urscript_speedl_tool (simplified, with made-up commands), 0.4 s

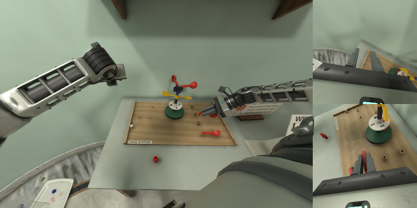R 261 429 388, -72 69 11, 16 0 99, 11. L -193 245 434, -21 65 73, 96 0 27, 35. Base. Head -26 43. Camera 545, 0 68 73, 100 0 0

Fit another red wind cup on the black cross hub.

right: speedl(in_tool([0.112, -0.001, -0.007, -0.48, -0.01, 0.48]), a=5)
right: rq_move(255)
left: speedl(in_tool([0.000, 0.000, 0.000, 0.00, 0.00, 0.00]), a=5)
left: rq_move(174)
set_base([0.000, 0.000, 0.000])
set_head([0.00, 0.00])
